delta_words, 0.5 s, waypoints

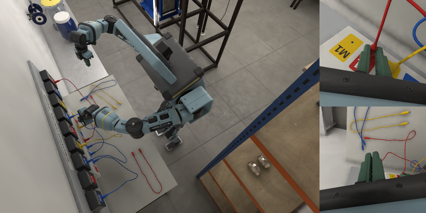R -483 988 850, -4 100 -7, 83 0 -56, 2. L -547 1189 536, -63 77 9, 46 47 -75, 12. Base. Camera 2128, -1 88 47, 100 1 0

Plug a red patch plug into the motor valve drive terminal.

R right 0 open 4 L left 15 down 1 near 10 tipaway 0 close 12 B500500500
